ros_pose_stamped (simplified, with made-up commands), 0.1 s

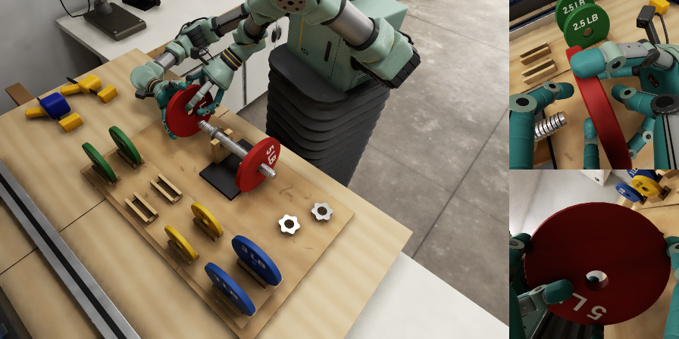R 505 -66 116, -21 97 10, -2 10 -99, 142, tips 0 -82 145, 72 49 143, -73 49 143. L 495 -65 136, 80 -4 -61, 13 -96 24, 50, tips 0 32 147, 31 -18 147, -25 -20 147. Base. Camera 720 585 738, -33 -49 -81, -83 55 1
right_pose: {position: {x: 0.5055, y: -0.0656, z: 0.1164}, orientation: {x: -0.666, y: -0.070, z: 0.077, w: 0.739}}
right_gripper: {position: 0.1421}
right_thumb: {thumb_x: 0.0000, thumb_y: -0.0819, thumb_z: 0.1447}
right_index: {index_x: 0.0719, index_y: 0.0488, index_z: 0.1432}
right_middle: {middle_x: -0.0727, middle_y: 0.0486, middle_z: 0.1428}
left_pose: {position: {x: 0.4947, y: -0.0650, z: 0.1362}, orientation: {x: 0.889, y: 0.113, z: 0.438, w: 0.077}}
left_gripper: {position: 0.0501}
left_thumb: {thumb_x: 0.0000, thumb_y: 0.0319, thumb_z: 0.1469}
left_index: {index_x: 0.0311, index_y: -0.0176, index_z: 0.1467}
left_middle: {middle_x: -0.0248, middle_y: -0.0196, middle_z: 0.1468}
base: {forward: 0.0000, left: 0.0000, turn_left: 0.000}

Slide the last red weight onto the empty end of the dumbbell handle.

right_pose: {position: {x: 0.5040, y: -0.0648, z: 0.1225}, orientation: {x: -0.663, y: -0.071, z: 0.076, w: 0.741}}
right_gripper: {position: 0.1400}
right_thumb: {thumb_x: 0.0000, thumb_y: -0.0580, thumb_z: 0.1496}
right_index: {index_x: 0.0311, index_y: 0.0180, index_z: 0.1509}
right_middle: {middle_x: -0.0313, middle_y: 0.0179, middle_z: 0.1508}
left_pose: {position: {x: 0.4542, y: -0.0762, z: 0.1668}, orientation: {x: 0.889, y: 0.113, z: 0.438, w: 0.076}}
left_gripper: {position: 0.0471}
left_thumb: {thumb_x: 0.0000, thumb_y: 0.0312, thumb_z: 0.1470}
left_index: {index_x: 0.0269, index_y: -0.0161, index_z: 0.1470}
left_middle: {middle_x: -0.0284, middle_y: -0.0159, middle_z: 0.1473}
base: {forward: -0.0001, left: 0.0000, turn_left: 0.000}
